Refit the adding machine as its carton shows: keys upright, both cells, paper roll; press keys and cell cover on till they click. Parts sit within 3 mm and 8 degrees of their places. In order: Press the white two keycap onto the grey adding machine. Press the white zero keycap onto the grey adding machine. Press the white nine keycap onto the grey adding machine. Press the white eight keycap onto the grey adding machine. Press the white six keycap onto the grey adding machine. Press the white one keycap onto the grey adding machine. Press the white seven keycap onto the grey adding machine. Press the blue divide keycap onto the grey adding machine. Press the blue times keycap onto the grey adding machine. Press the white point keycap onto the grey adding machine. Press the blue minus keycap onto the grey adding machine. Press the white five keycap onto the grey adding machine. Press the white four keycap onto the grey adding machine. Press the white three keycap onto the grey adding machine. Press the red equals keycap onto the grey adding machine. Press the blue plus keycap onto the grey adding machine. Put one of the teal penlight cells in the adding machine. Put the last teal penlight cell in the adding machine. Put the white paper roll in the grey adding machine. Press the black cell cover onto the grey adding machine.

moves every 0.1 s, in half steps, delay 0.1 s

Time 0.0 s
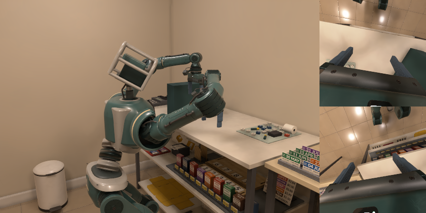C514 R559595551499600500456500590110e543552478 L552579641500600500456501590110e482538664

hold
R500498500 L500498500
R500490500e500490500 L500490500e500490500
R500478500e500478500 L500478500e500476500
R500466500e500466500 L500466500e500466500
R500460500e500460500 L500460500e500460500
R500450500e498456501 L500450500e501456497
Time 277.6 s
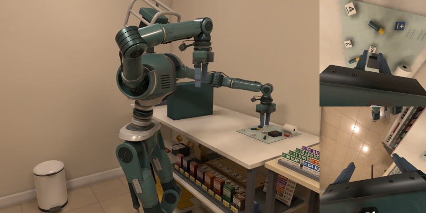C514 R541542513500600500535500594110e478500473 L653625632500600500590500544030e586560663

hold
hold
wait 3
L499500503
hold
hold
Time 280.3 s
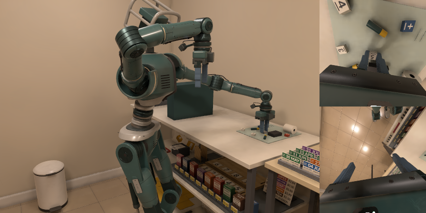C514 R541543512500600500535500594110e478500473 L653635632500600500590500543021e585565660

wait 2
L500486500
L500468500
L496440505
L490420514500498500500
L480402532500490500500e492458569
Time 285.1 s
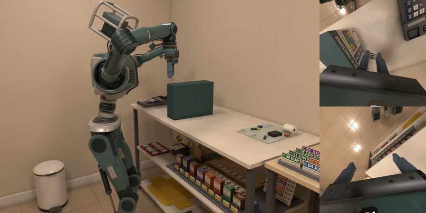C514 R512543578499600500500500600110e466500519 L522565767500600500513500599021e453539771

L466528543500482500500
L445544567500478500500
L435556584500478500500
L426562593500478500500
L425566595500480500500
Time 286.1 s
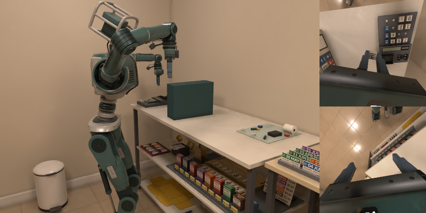C514 R512543578499600500500500600110e466500519 L490594807500600499478501597021e425532770

L431580589501478502500
L437586580502478499500
L447586569502478499500
L463578547501478502500
L480564524501480502500
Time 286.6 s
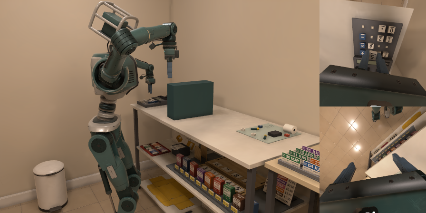C514 R512542578500600500500500600110e466500519 L473615828500600499458500591021e432536772

L494542509501486502500
L498522501
L502508499500498500500
L500502500
hold
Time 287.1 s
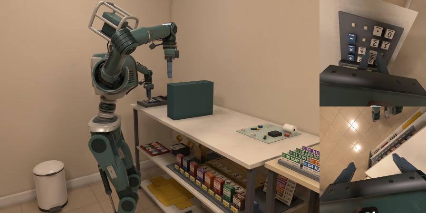C514 R512543578500600500500500600110e466500519 L471623830499600500451500587021e435538772

hold
hold
hold
hold
hold
hold
L502502499
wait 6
L500508500
L501518502
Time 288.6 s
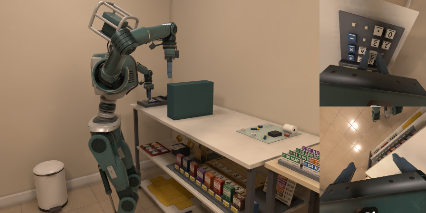C514 R512543578499600500500500600110e466500519 L471623830499600500451500587021e436538772

L501522502
L503520501
L500518500
L500518500
L500520500
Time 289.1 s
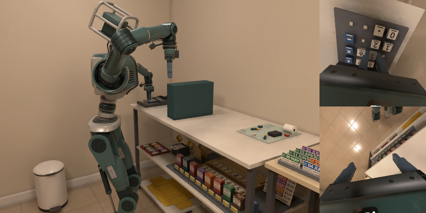C514 R512543578499600500500500600110e466500519 L472629830499600500451500587021e439541772

L500524500500500500500
L500528500
L499528498
hold
hold
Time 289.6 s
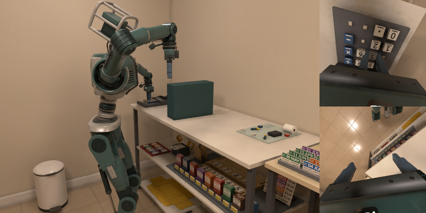C514 R512543577500600501500499600110e466500519 L472629830501600501450500587021e440541772

L499514498
L500504500499502503510
L500500500498500501503
hold
hold
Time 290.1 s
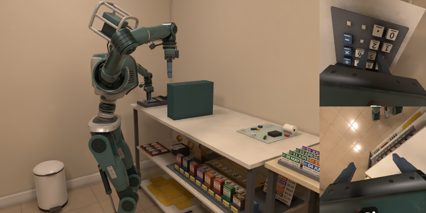C514 R512542578499600500500500600110e466500519 L471629831500600500451500587024e439541772

hold
hold
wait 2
L502492499
L501482497
L504464495
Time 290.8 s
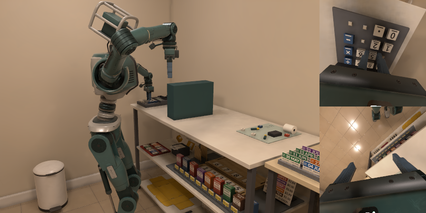C514 R512542578499600500500500600110e466500519 L472628831500600500451500587024e439540772

L507448489
L518432472500496500500
L534420453500492500506
L550414433500490500500e452480492
L558416419500490500500e465484494
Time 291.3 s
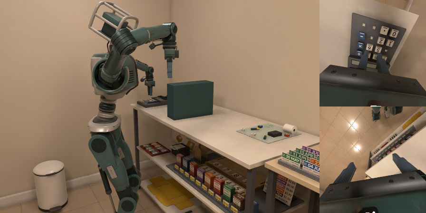C514 R512542578499600500500500600110e466500519 L476614824500600500448500586026e429534771

L564424410500490500500e481488496
L565430407498490501500
L568434405497490499500
L570438401499490498500
L569442400500490500500
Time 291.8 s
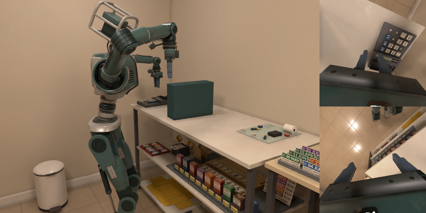C514 R512543578499600500500500600110e466500519 L492593801500600500440500580030e425532770

L570444401498490501500
L570446401497488499500
L572448400499488498500
L571448399500490500500
L572450400498490501500
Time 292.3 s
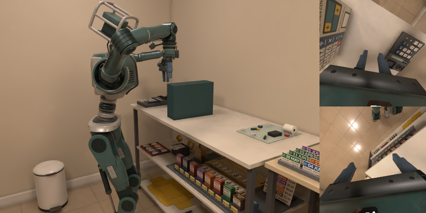C514 R512542578500600500500500600110e466500519 L513577772500600501432500574030e442537772

L570452401497490499500
L568456405499490498500e600514482
L554464424500490500500e584502480
L538474448500490500500e559498482
L519488474e533500489
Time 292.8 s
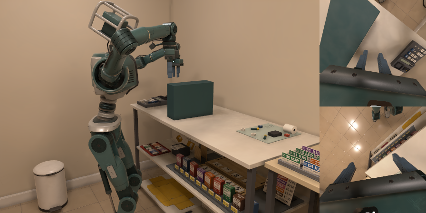C514 R512543578499600500500500600110e466500519 L530565749500600500426500567030e465541767

hold
hold
L500500500
B501500499
B508498495
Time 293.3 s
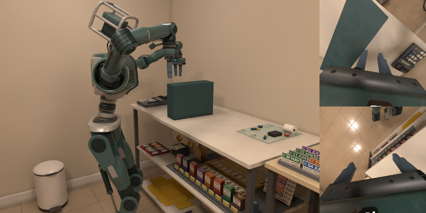C514 R512542578499600500500500600110e466500519 L532564746500600500425500566030e467541767

B522495487
B537491477
B549488470
B555486466
B557485464
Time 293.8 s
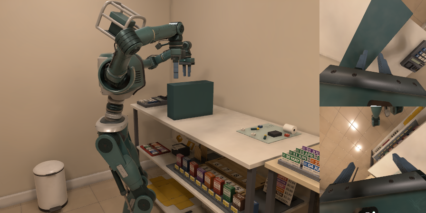C514 R522542569500600500506500600110e473500513 L552564736501600500429500570030e488541761

B553486466
B545488472
B533492479
B518496488
hold
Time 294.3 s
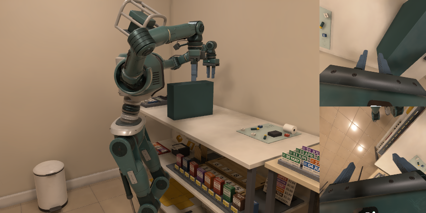C514 R540543551499600501517500598110e484500501 L588565714500600500437500578030e527541745

hold
hold
hold
hold
hold
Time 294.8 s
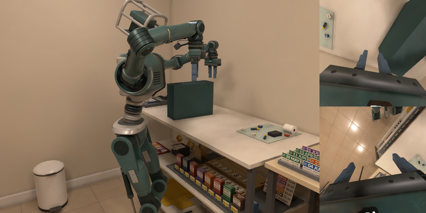C514 R540543550499600500518500598110e484500501 L589564713500600500438500578030e529541745

L498500501
hold
hold
L512514478500496500500
L524530452500492500500
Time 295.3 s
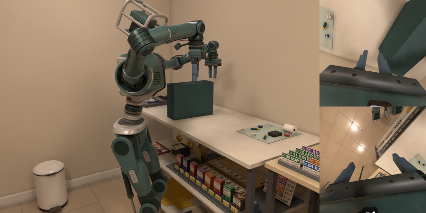C514 R540543550500600500518500598110e484500501 L590565713500600500437500578030e529541745

L538544429500490500500
L544552416500490500500
L546558412500490500500
L546558412500490500500
L546560412497490499500
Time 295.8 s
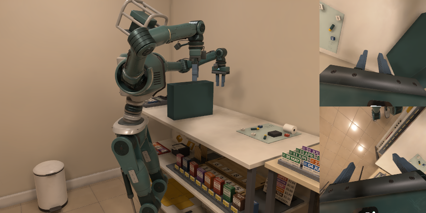C514 R540543550500600500518500598110e485500501 L602579690500600501430499571030e544547732

L545560410497490499500
L544562413500490500500
L544564413500490500500e543520430
L544564416499490498500
L545564417499490498500
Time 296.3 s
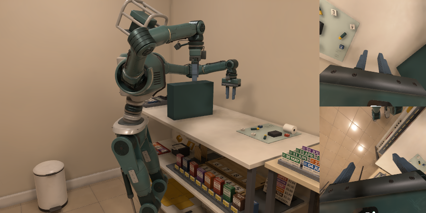C514 R540542550500600500518500598110e485500501 L612594669499600500424499565030e555552717

L543568418499490498500
L543574421499490498500
L540582428499490498500
L533584437500490500500
L521574458500492500500
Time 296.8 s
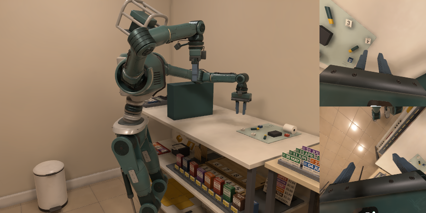C514 R540543550500600500518500598110e485500501 L624617647499600500418499557030e563560690

L512558481501492497500
L505536497499492498500
L503516501
L502502499499498498500
hold
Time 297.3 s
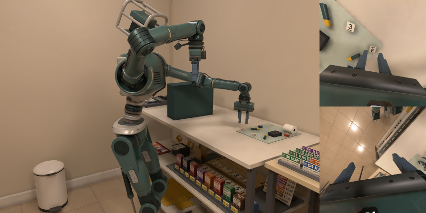C514 R540543551500600500518500598110e485500501 L625625644500600500415500553030e562564685

hold
hold
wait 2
L501518502
L502536503501500502500
L499542503
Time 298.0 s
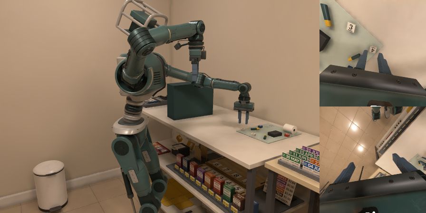C514 R540543550500600500518500598110e485500501 L625628645500600500415500553030e562565683

L500534500
L500526500
L500518500
L500512500
hold
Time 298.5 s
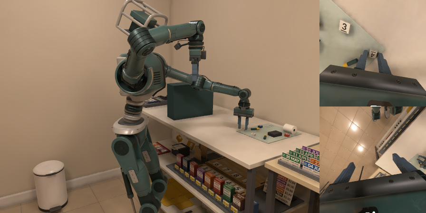C514 R540543550500600500518500598110e485500501 L625635645500600500415499553030e561567681

L500502500
L500500500500500500482
hold
hold
hold
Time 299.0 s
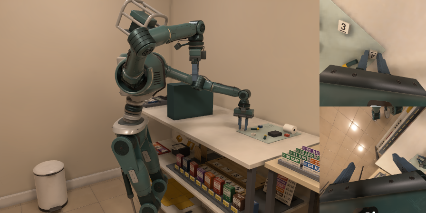C514 R540543550500600500518500598110e485500501 L625635645500600500415499553022e561567681

hold
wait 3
L499500503
hold
hold
hold
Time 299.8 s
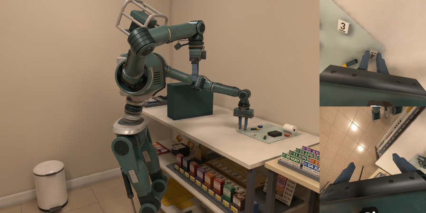C514 R540543551500600500518500598110e485500501 L625635645500600500415500553021e561567681

L500486500
L500468500e505482516
L499440503
L495418508500502500500
L487394525500504500500
L479380542500508500500
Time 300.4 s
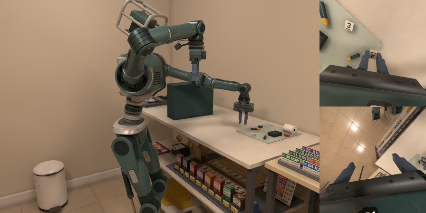C514 R540543550499600500518500598110e485500501 L625624646500600500415500553021e563563686

L469382560500510500500
L461392574501510502500e483460586
L456404587499510503500e475460591
L451416595499510503500
L446426602501510502500
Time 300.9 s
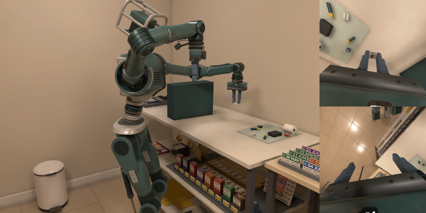C514 R540543550499600500518500598110e485500501 L615592664500600500420500561021e557551713

L445432608501510502500e444462595
L443442612501510502500e435456593
L440448615501510502500
L440454618501510502500
L440458618499510503500
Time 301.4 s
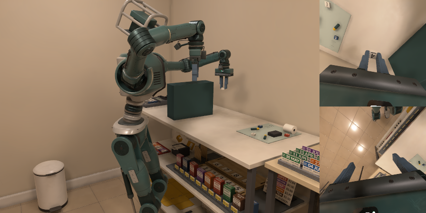C514 R540543550500600500518500598110e484500501 L602577690500600500426500567021e544544733

L440464618499510503500
L440468618500510500500
L440472615502510499500
L445476608501510502500
L456480587501510502500
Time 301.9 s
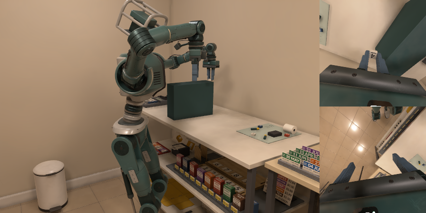C514 R540543551500600500518500598110e485500501 L584567724500600500433500574021e517539750

L468488562501510502500
L484494531
hold
L500500500
hold
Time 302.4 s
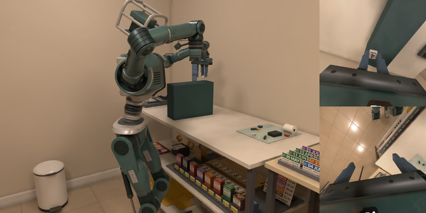C514 R540543550500600500518500598110e484500501 L578564735499600500437500578021e512538752

B499500501
B492503504
B480507511
L498500504499500498500 B465511519
L494498506 B453514526
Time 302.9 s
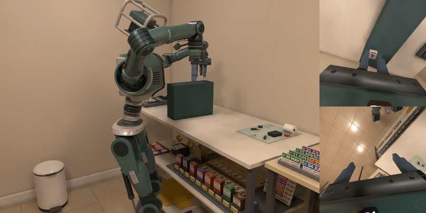C514 R537543554499600501516500599110e481500505 L572565740499600500436499576021e501538757

B446517531
B443518533
B444517532
B449515528
B459512523
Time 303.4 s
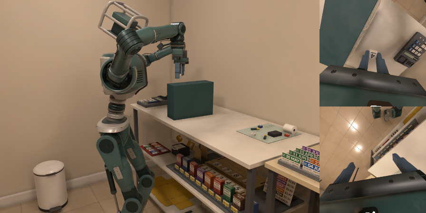C514 R519542575499600500506500600110e470500518 L534565763500600500428500569021e466538771

B472509516
B486504508
hold
L505500497501500502500
hold
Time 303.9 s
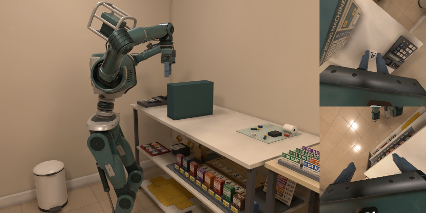C514 R509542584500600500501500600110e463500525 L514564773500600500425500566021e445538777

hold
hold
hold
hold
L485514521500504500500
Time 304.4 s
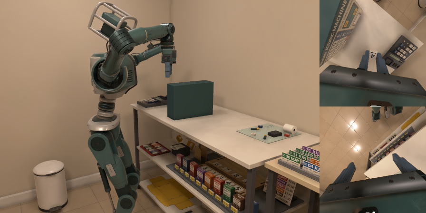C514 R509543583499600500501500600110e463500524 L515564772500600500425500566021e446538777

L468528546500508500500
L449544570500510500500
L440556585500512500500
L432564595500512500500
L430566599500512500500
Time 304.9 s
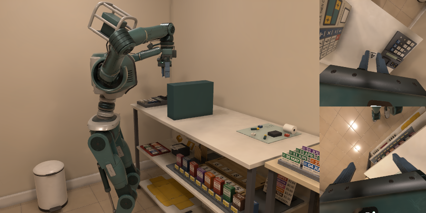C514 R509543583499600500501500600110e463500524 L504575788500600500430500572021e430535777

L430568599500510500500
L431568598500510500500e462496493
L433570596503512501500
L433574596503512501500
L434578594500510500500
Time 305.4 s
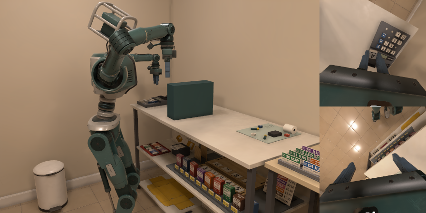C514 R509543583499600500501500600110e463500524 L487591811500600500437500578021e422533776

L436580590500510500500
L443586583502512499500
L450588571502512499500
L467578549501512502500
L483564525501510502500
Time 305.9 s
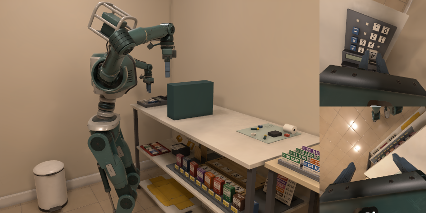C514 R509542583500600500501500600110e463500524 L470613834500600500445500583021e428536777

L495542508500508500500
L499522503
L500508500500502500500
L502504499
hold
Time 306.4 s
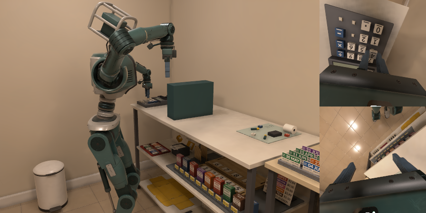C514 R509543583500600500501500600110e463500524 L468623838500600500450500587021e434539778

hold
hold
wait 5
L501500497
hold
L500500500
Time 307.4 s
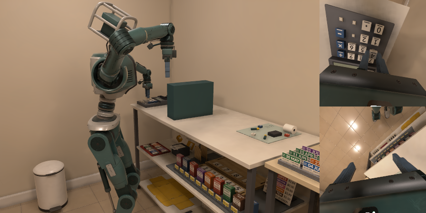C514 R509543583499600500501500600110e463500524 L468623838499600500450500587021e434539778

hold
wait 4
L500510500
L498520501502500499500
L499522503
L500518500
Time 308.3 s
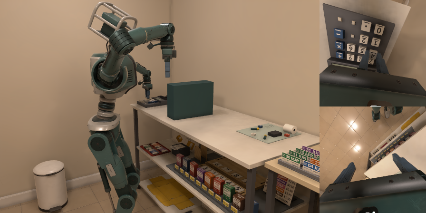C514 R509543583499600500501500600110e463500524 L468625838500600501450499587021e435540778

L500518500
L498520501
L500520500
L500522500
L500526500
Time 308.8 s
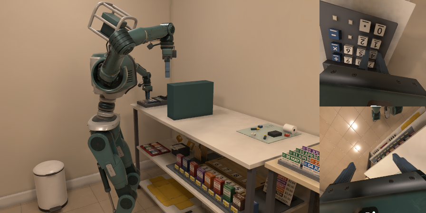C514 R509543583500600500501500600110e463500524 L468629838500600501450499587021e438541778

L499528498499502503500
hold
hold
L500514500
L500504500498502501510
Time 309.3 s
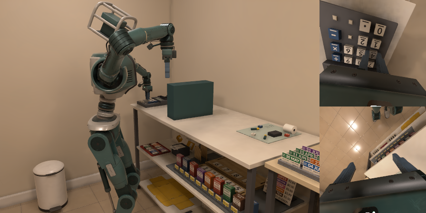C514 R509543582500600501501499600110e463500524 L468629838500600501450499587021e438542778

L500500500500500500503
hold
hold
hold
hold
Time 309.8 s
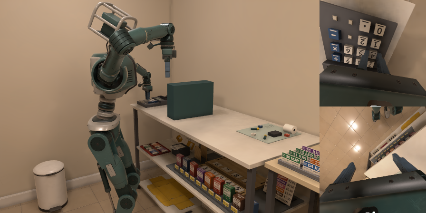C514 R509543583499600500501500600110e463500525 L468629838500600501450499587024e437541778

hold
hold
L500492500
L502482499
L504466495500502500500
L508450490
